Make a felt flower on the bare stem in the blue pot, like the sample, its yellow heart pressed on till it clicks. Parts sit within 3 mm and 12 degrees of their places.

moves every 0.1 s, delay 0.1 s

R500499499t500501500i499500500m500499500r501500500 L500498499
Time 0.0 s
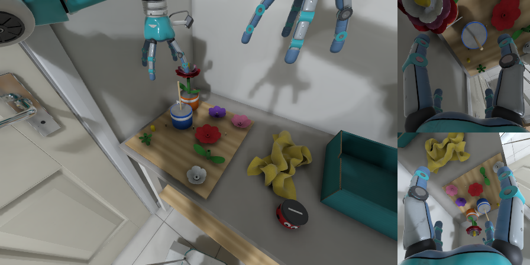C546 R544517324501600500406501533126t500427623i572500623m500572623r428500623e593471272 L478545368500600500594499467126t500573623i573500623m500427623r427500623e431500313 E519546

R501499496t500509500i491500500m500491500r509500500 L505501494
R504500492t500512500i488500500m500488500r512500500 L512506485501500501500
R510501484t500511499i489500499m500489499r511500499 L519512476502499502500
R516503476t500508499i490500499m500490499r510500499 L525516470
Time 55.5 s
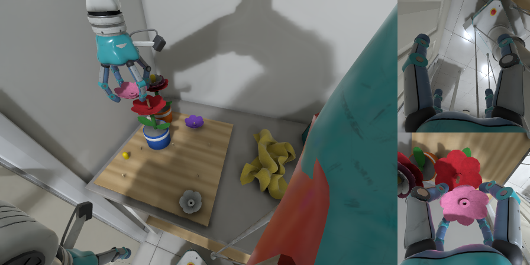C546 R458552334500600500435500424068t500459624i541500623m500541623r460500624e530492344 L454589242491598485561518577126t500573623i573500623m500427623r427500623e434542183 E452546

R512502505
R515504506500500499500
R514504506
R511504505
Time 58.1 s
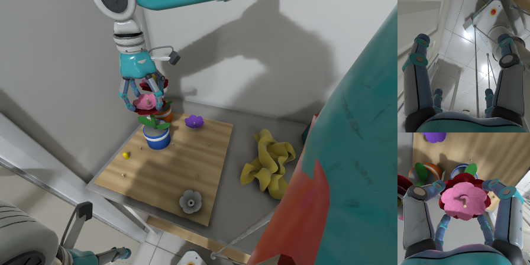C546 R465561338501600500435500424081t500452624i547500623m500547623r453500624e536495344 L454589242491598485561518577126t500573623i573500623m500427623r427500623e434542183 E452546

R501493500
R501485500
R501478499
R503475496t500504500i496500500m500496500r504500500
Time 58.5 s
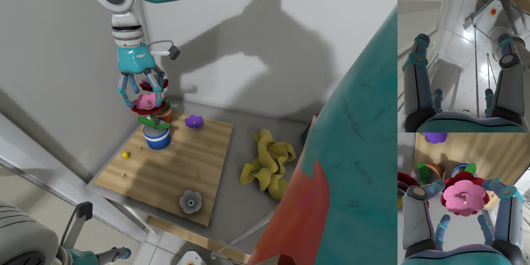C546 R465557338501600500435500424082t500452624i548500623m500548623r453500624e536494345 L454589242491598485561518577126t500573623i573500623m500427623r427500623e434542183 E452546

R507482488t500505500i495500500m500495500
R513492478500499500500m500495500r504500500
R519503467500498500500t500501500i498500500m500498500r502500500
R524511459500498500500t500501500i498500500m500498500r502500500
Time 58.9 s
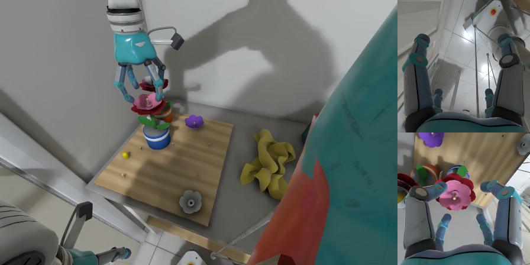C546 R469551331500600500436500423073t500457624i543500623m500543623r457500624e539491346 L454589242491598485561518577126t500573623i573500623m500427623r427500623e434542183 E452546

R526516455500498500500t500503500i497500500m500498500r502500500
R527518454500498500500t500501500i498500500
R526518455500498500500m500499500
R526519454500497500500t500501500m500499500
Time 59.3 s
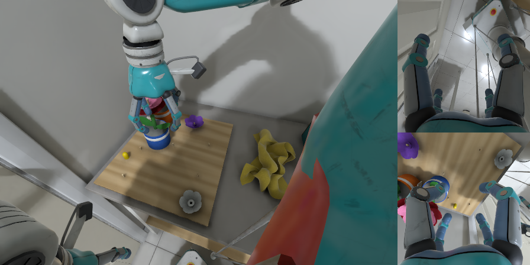C546 R480559311500600501438501421070t500458624i541500623m500542623r458500624e543498345 L454589242491598485561518577126t500573623i573500623m500427623r427500623e434542183 E452546

R525519455499497500500
R525522456499498500500
R522529462500498500500
R518536469500498500500
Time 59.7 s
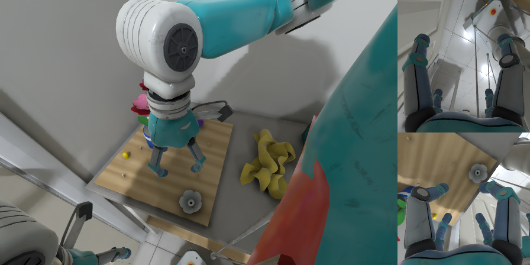C546 R492571290500600500442500419069t500459624i541500623m500541623r458500624e545511338 L454589242491598485561518577126t500573623i573500623m500427623r427500623e434542183 E452546

R512540479
R507538488500499500500
R503528495
R501517498
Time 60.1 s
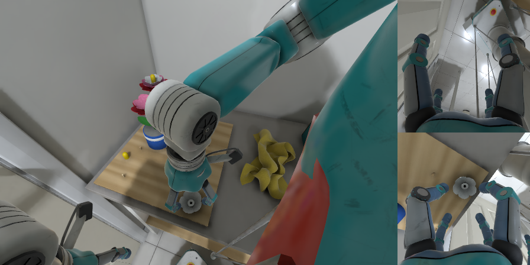C546 R496586284500600500443500418068t500459624i541500623m500541623r458500624e547519333 L454589242491598485561518577126t500573623i573500623m500427623r427500623e434542183 E452546

R500508500
hold
hold
hold
R500502500
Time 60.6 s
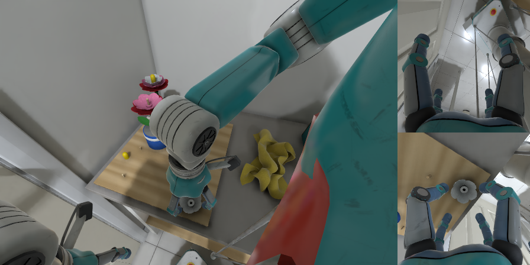C546 R496589283500600500443500418068t500459624i541500623m500541623r458500624e548520331 L454589242491598485561518577126t500573623i573500623m500427623r427500623e434542183 E452546

R500506500500501500500
R501513499500502500500
R501518499500503500500
R500520500500503500500
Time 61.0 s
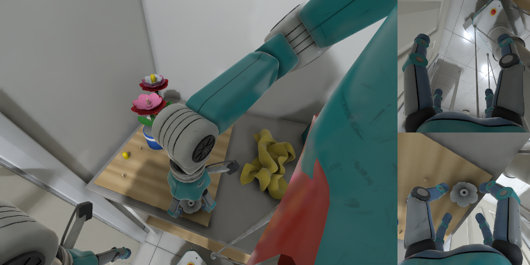C546 R496595283500600500441500419068t500459624i541500623m500541623r458500624e548523329 L454589242491598485561518577126t500573623i573500623m500427623r427500623e434542183 E452546

R500520500500502500500
R500515500
R500508499
R501503500
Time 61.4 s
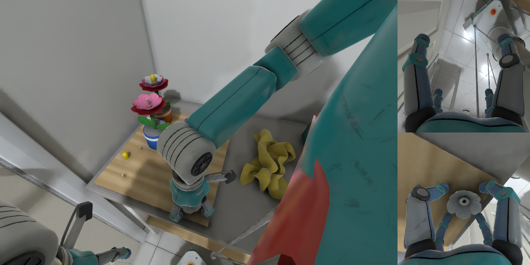C546 R496602283500600500439500420068t500459624i541500623m500541623r458500624e548525327 L454589242491598485561518577126t500573623i573500623m500427623r427500623e434542183 E452546

hold
R500499500
Rt500505500i496500500m500496500r504500500
Rt500506500i495500500m500495500r505500500
Rt500506500i495500500m500495500r505500500
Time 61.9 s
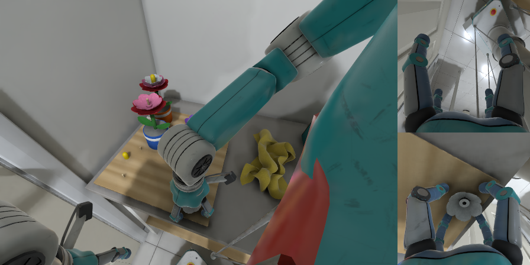C546 R496602283500600500439500420067t500460624i541500623m500540623r459500624e548525327 L454589242491598485561518577126t500573623i573500623m500427623r427500623e434542183 E452546

Rt500505500i495500500m500495500r506500500
Ri495500500m500495500r506500500
Rt500503499i497500499m500498499r503500499
Rt500502499i497500499m500498499r502500499
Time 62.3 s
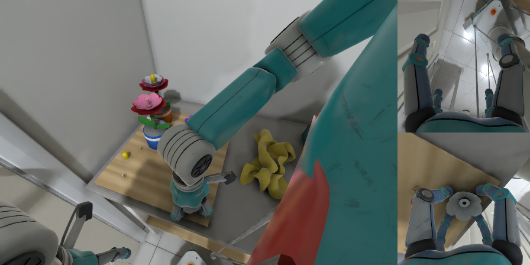C546 R496602283500600500439500421053t500468624i534500623m500534623r467500624e548525327 L454589242491598485561518577126t500573623i573500623m500427623r427500623e434542183 E452546

Rt500501500i498500500m500498500r501500500
Rr501500500
hold
hold
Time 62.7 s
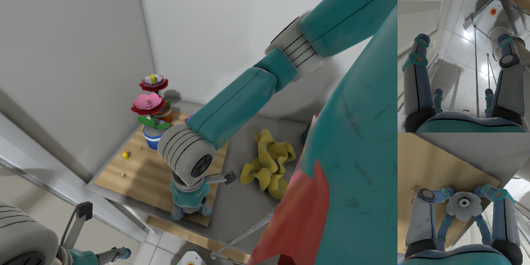C546 R496602283500600500439500421050t500469623i532500623m500532623r468500623e548525327 L454589242491598485561518577126t500573623i573500623m500427623r427500623e434542183 E452546

R501493500
R501485500
R500473500500499500500
R500463500500497500500
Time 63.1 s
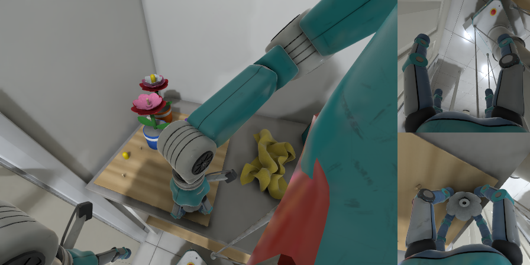C546 R496599284500600500439500421049t500469623i532500623m500532623r468500623e549524328 L454589242491598485561518577126t500573623i573500623m500427623r427500623e434542183 E452546

R499456502500494500500e493480516
R497453505500492500500
R491454514500490500500
R485459524500488500500
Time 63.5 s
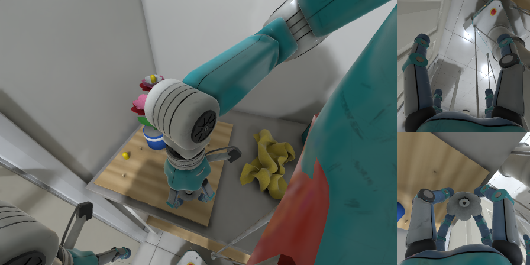C546 R495581285500600500446500416049t500469623i532500623m500532623r468500623e546516334 L454590242491598485561518577126t500573623i573500623m500427623r427500623e434542183 E452546

R479466532500487500500
R475472537500486500500
R474476540500485500500
R474477540500485500500
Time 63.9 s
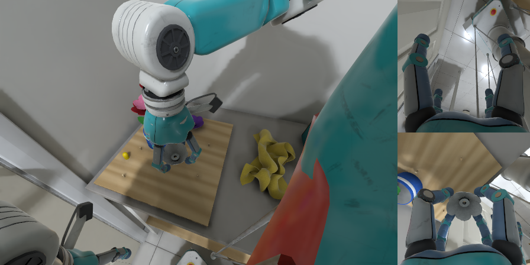C546 R486566298500600500463500407049t500469623i532500623m500532623r468500623e542502342 L454590242491598485561518577126t500573623i573500623m500427623r427500623e434542183 E452546

R473477541501486500500
R473477541501487500500
R473477541500488500500
R474479540500489500500
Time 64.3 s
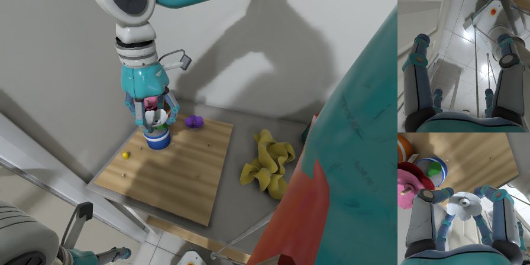C546 R474557316500600500484500401049t500469623i532500623m500532623r468500623e539491346 L454590242491598485561518577126t500573623i573500623m500427623r427500623e434542183 E452546

R478485535500492500500
R482492529501495500500
R488499519501497501500
R494504509
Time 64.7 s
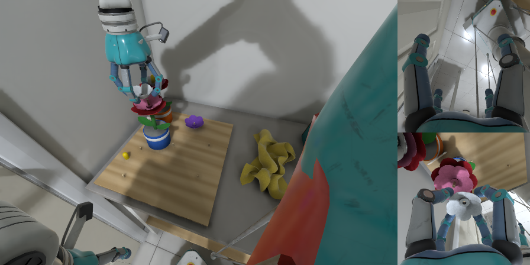C546 R464550332500600500496500400049t500469623i532500623m500532623r468500623e534486347 L454590242491598485561518577126t500573623i573500623m500427623r427500623e434542183 E452546

R498504503
hold
hold
hold
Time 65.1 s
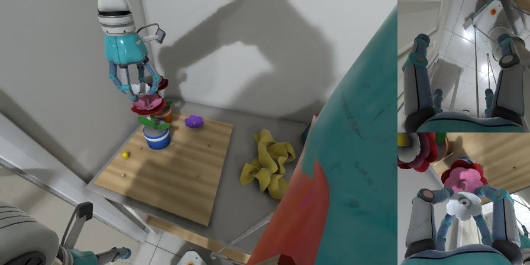C546 R462552335500600500497500400049t500469623i532500623m500532623r468500623e533486346 L454590242491598485561518577126t500573623i573500623m500427623r427500623e434542183 E452546

R503500502
R506502504
R507505505
R507506506
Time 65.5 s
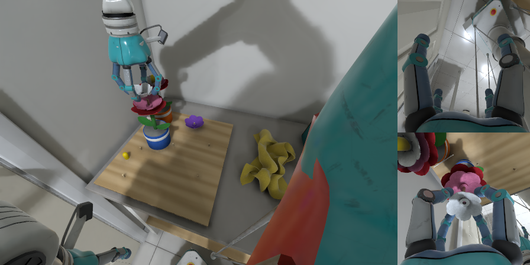C546 R464554336499600500497500400049t500469623i532500623m500532623r468500623e535487347 L454590242491598485561518577126t500573623i573500623m500427623r427500623e434542183 E452546

R504506504
R501505501
R500504498
R500503498
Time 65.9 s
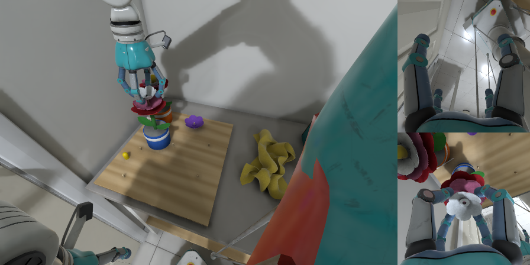C546 R465556338500600500497500400049t500469623i532500623m500532623r468500623e536488347 L454590242491598485561518577126t500573623i573500623m500427623r427500623e434542183 E452546

R500502499
R500502499
R500503499
R501503500
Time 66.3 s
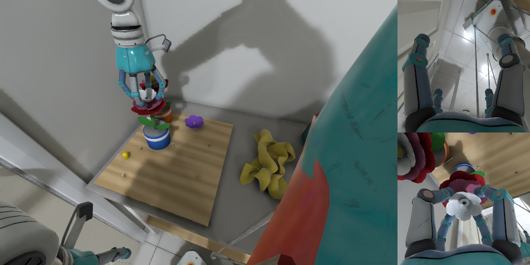C546 R465558337500600500497500400049t500469623i532500623m500532623r468500623e535489346 L454590242491598485561518577126t500573623i573500623m500427623r427500623e434542183 E452546

R501501500
hold
hold
R500497499t500496500i504500500m500504500r497500500
Rt500494500i506500500m500506500r495500500
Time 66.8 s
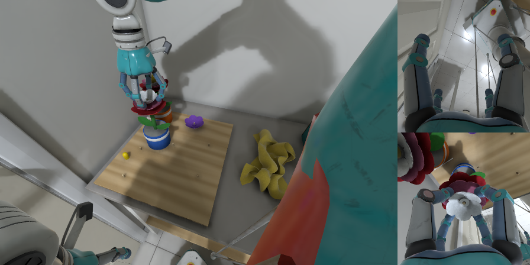C546 R465559337500600500497500400049t500469623i532500623m500532623r468500623e535489346 L454590242491598485561518577126t500573623i573500623m500427623r427500623e434542183 E452546

Ri505500500m500505500r495500500
hold
hold
hold
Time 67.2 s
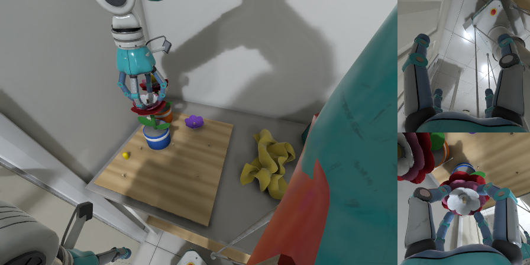C546 R465558337500600500497500400060t500463623i537500623m500537623r463500623e535489346 L454590242491598485561518577126t500573623i573500623m500427623r427500623e434542183 E452546

R501493500
R500488499t500505500i496500500m500496500r504500500
R497486496t500513500i488500500m500488500r512500500
R492487492500498500500t500513500i488500500m500488500r512500500
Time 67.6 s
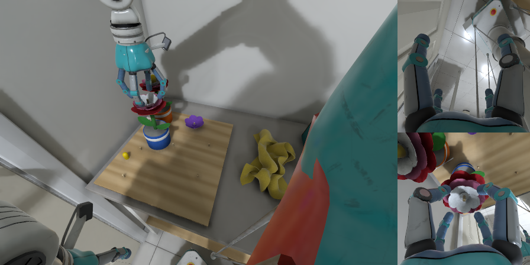C546 R465556337500600500497500400059t500464623i536500623m500536623r464500623e535488346 L454590242491598485561518577126t500573623i573500623m500427623r427500623e434542183 E452546

R483490484500495500500i488500500m500488500r512500500
R474493477500492500500t500505500i494500500m500495500r505500500
R469498472500488500500t500503500i495500500m500495500r505500500
R466502470500485500500t500502499i498500499m500498499r502500499
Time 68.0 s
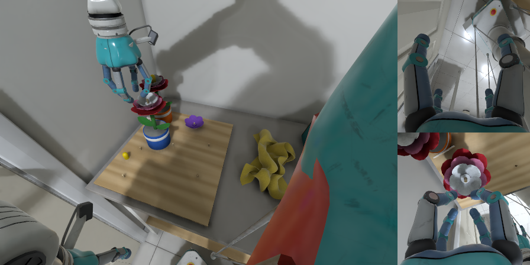C546 R457552331499600500504500400033t500477623i523500623m500524623r476500623e528487344 L454590242491598485561518577126t500573623i573500623m500427623r427500623e434542183 E452546

R470510473500484500500t500501500i498500500m500498500r502500500
R476519479500485500500i499500500
R484530485500485500500
R490539490500484501500
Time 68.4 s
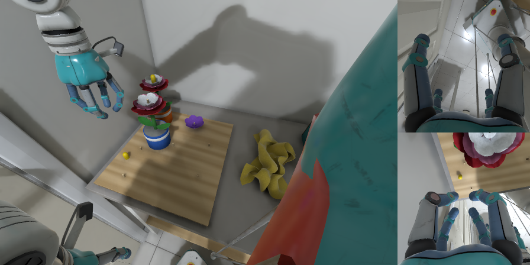C546 R444557320500600500527500404029t500479623i521500623m500521623r479500623e514491336 L454590242491598485561518577126t500573623i573500623m500427623r427500623e434542183 E452546

R496545495500484501500
R499547498501485501500
R500542499501488500500
R500535500500492500500
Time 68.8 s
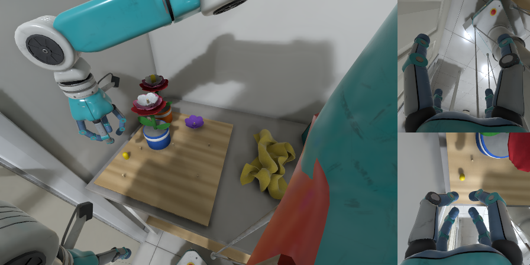C546 R441579317500600500552500414028t500479623i521500623m500521623r479500623e508502326 L454590242491598485561518577126t500573623i573500623m500427623r427500623e434542183 E452546

R501524500500496501500
R501515499
R500505500
hold
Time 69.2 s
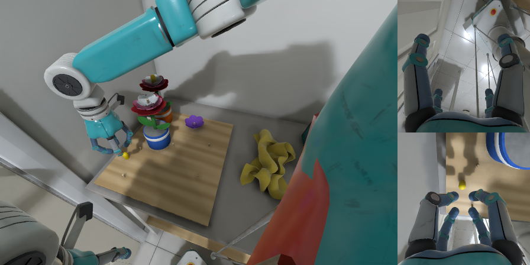C546 R441589317500600500556500417028t500479623i521500623m500521623r479500623e507506323 L454590242491598485561518577126t500573623i573500623m500427623r427500623e434542183 E452546

hold
hold
R501502501
R501505504
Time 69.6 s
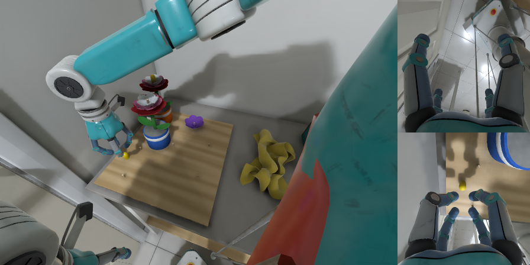C546 R441589318500600500556500417028t500479623i521500623m500521623r479500623e507506323 L454590242491598485561518577126t500573623i573500623m500427623r427500623e434542183 E452546

R501510506
R500515508
R500518505
R500518501
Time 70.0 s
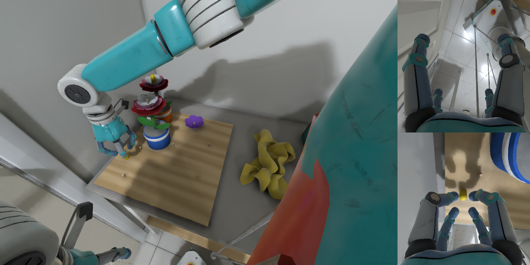C546 R441595321500600500556500417028t500479623i521500623m500521623r479500623e506508320 L454590242491598485561518577126t500573623i573500623m500427623r427500623e434542183 E452546

R501514499
R501508499
R500503500
hold
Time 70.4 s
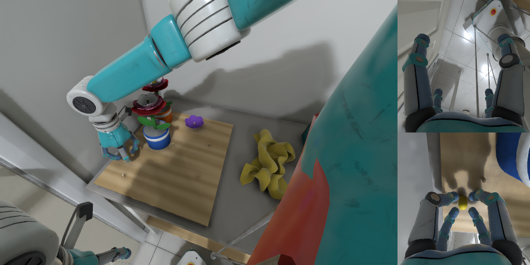C546 R441601321500600500556500417028t500479623i521500623m500521623r479500623e504511315 L454590242491598485561518577126t500573623i573500623m500427623r427500623e434542183 E452546

hold
Rt500505500i496500500m500496500r504500500
Rt500506500i495500500m500495500r505500500
Rt500506500i495500500m500495500r505500500
Rt500506500i494500500m500494500r506500500
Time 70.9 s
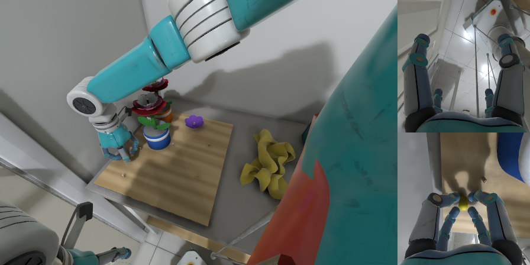C546 R441601321500600500556500417022t500483624i518500623m500519623r481500623e504512315 L454590242491598485561518577126t500573623i573500623m500427623r427500623e434542183 E452546

Rt500506500i494500500m500494500r506500500
Rt500506500i494500500m500494500r506500500
Rt500501499i494500499m500499499r501500499
Rt500505497i495500497m500494497r506500497
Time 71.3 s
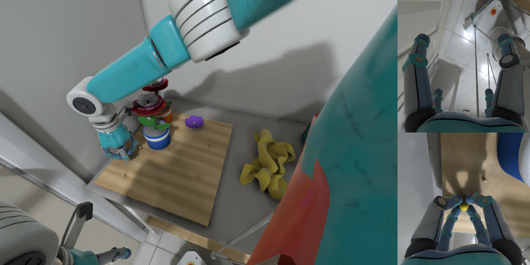C546 R441601321499600500556500417013t500488625i513500624m500514624r486500624e504511315 L454590242491598485561518577126t500573623i573500623m500427623r427500623e434542183 E452546

Ri494500496m500492496r507500496
Ri495500497
Rm500493497
hold
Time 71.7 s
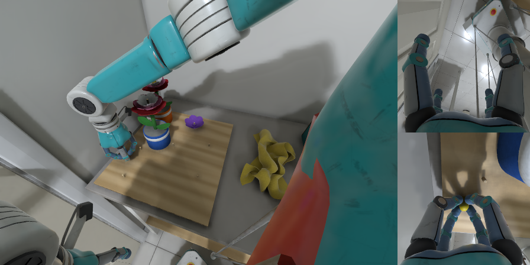C546 R441601321500600500556500417012t500489624i512500623m500514624r487500623e504511315 L454590242491598485561518577126t500573623i573500623m500427623r427500623e434542183 E452546

hold
R500493500
R500485500
R501473500e506486521
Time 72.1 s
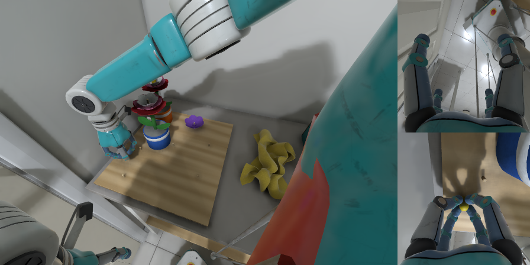C546 R441598321500600500556500417012t500489624i512500623m500514624r487500623e505510317 L454590242491598485561518577126t500573623i573500623m500427623r427500623e434542183 E452546

R501463500e507480525
R501454500e508476526
R502448500
R506446502500499499500
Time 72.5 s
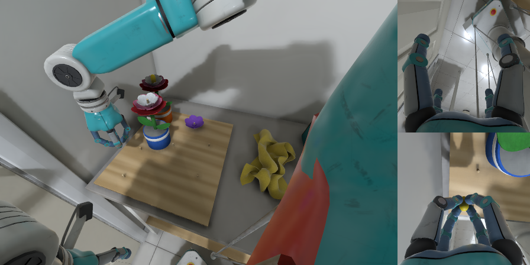C546 R441582321499600500556501417012t500489624i512500623m500514624r487500623e508503326 L454590242491598485561518577126t500573623i573500623m500427623r427500623e434542183 E452546

R511447506
R518452512
R525457517
R532463521
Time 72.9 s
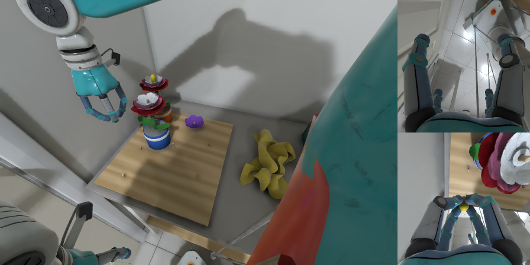C546 R447560325500600500557500418012t500489624i512500623m500514624r487500623e515491337 L454589242491598485561518577126t500573623i573500623m500427623r427500623e434542183 E452546

R536471523
R533481521
R527488518
R517497511500500500500
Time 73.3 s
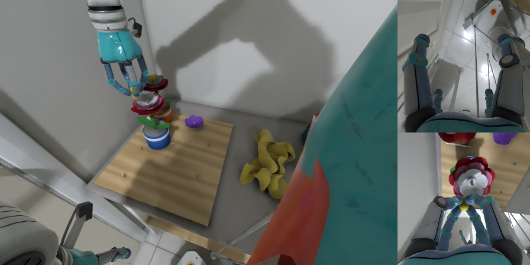C546 R462550334500600500556500417012t500489624i512500623m500514624r487500623e530484346 L454589242491598485561518577126t500573623i573500623m500427623r427500623e434542183 E452546

R508504505e506499502
R503504502e502498501
hold
hold
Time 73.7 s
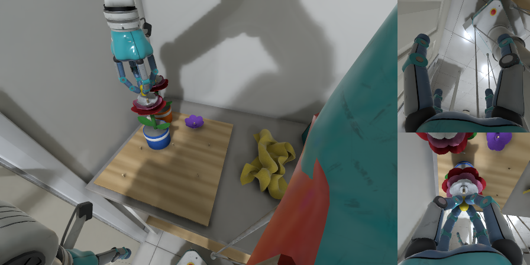C546 R465551337500600500556500417012t500489624i512500623m500514624r487500623e535482348 L454589242491598485561518577126t500573623i573500623m500427623r427500623e434542183 E452546

hold
R501500501
R501502502
R502504503
R502505503
R501505502
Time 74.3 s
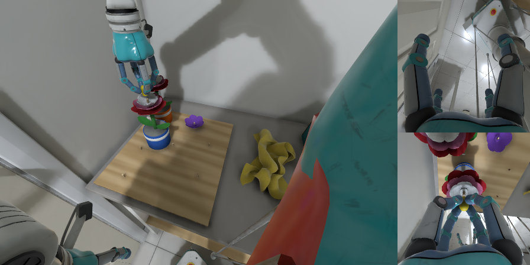C546 R465552338500600500556500417012t500489624i512500623m500514624r487500623e535483348 L454589242491598485561518577126t500573623i573500623m500427623r427500623e434542183 E452546

R500505500
R500504499
R500503498
R500503498
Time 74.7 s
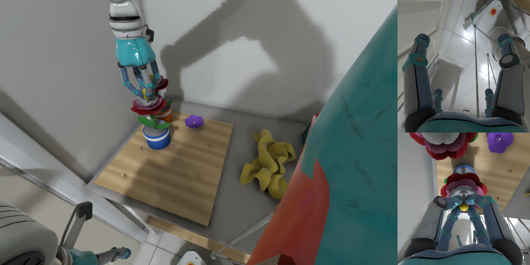C546 R465554338500600500556500417012t500489624i512500623m500514624r487500623e535484347 L454589242491598485561518577126t500573623i573500623m500427623r427500623e434542183 E452546

R501503499
R501502499
R501502500
hold
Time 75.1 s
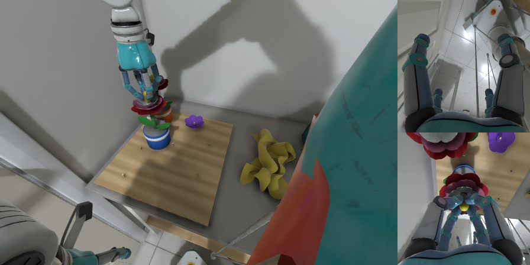C546 R465556338500600500556500417012t500489624i512500623m500514624r487500623e535485347 L454589242491598485561518577126t500573623i573500623m500427623r427500623e434542183 E452546

Rm499493497r506500498
hold
hold
R500500499t500511494i486500492m499484491r515500492
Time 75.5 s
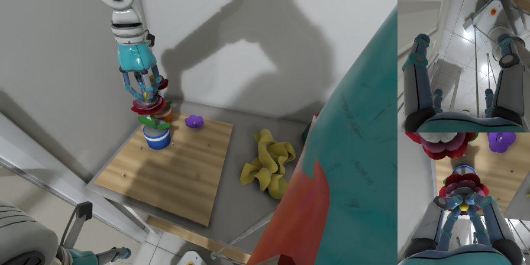C546 R465557338500600500556500417012t500489624i512500623m500514624r486500624e535485347 L454589242491598485561518577126t500573623i573500623m500427623r427500623e434542183 E452546

R500501499t500520488i474500483m499472481r527500482
R501501500t500527480i465500470m499463468r536500469
R501500500m499463469
R501501499m499463469
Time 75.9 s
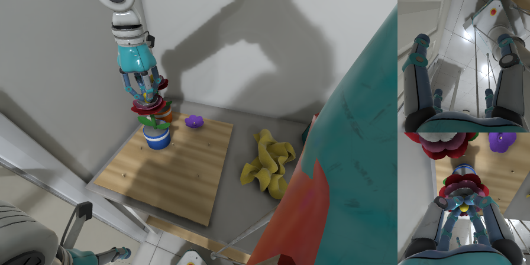C546 R465557338500600500556500417009t500490623i510500622m500513623r488500623e535486347 L454589242491598485561518577126t500573623i573500623m500427623r427500623e434542183 E452546

R500503499i467500472m499463469
R500503500m499463469
R501504499
R501506499
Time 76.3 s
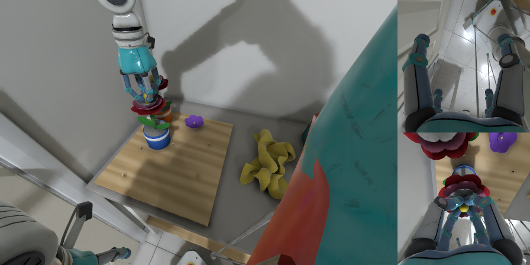C546 R465558338500600500556500417009t500491623i510500622m500513623r488500623e535486347 L454589242491598485561518577126t500573623i573500623m500427623r427500623e434542183 E452546

R501507500m499464469
R501508500
R501509499m499464469
Rm499464470r535501471
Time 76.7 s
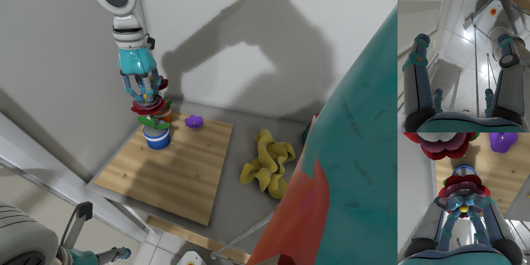C546 R465559338499600500556501417009t500491623i510500622m500513623r488500623e534487347 L454589242491598485561518577126t500573623i573500623m500427623r427500623e434542183 E452546

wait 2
R501506499
R501504500
R501501500
R501499499
R501497499
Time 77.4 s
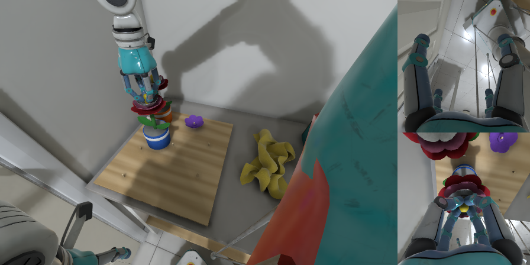C546 R465558338500600500556500417009t500491623i510500622m500513623r488500623e535486347 L454589242491598485561518577126t500573623i573500623m500427623r427500623e434542183 E452546

R501495499
hold
R500495500
hold
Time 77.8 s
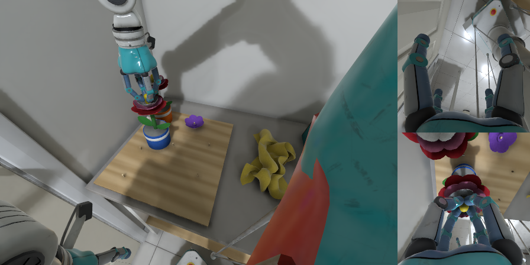C546 R466558338500600500556500417009t500491623i510500622m500513623r488500623e535486347 L454589242491598485561518577126t500573623i573500623m500427623r427500623e434542182 E452546

hold
hold
Ri467500471r536500470
hold
